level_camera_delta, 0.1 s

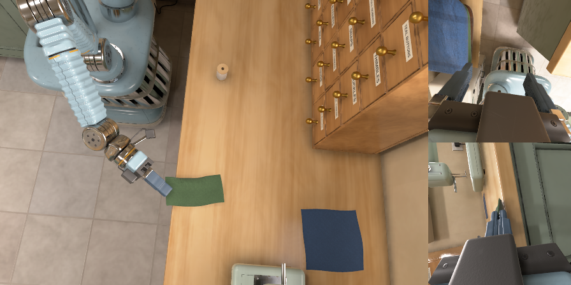R -73 851 116, 75 26 -61, -31 95 3, 3. L 39 777 971, 0 100 0, -8 0 -100, 94. Camera 870, 7 96 28, 100 -7 0

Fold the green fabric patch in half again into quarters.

R500500500500500500497 L500500500500500500500
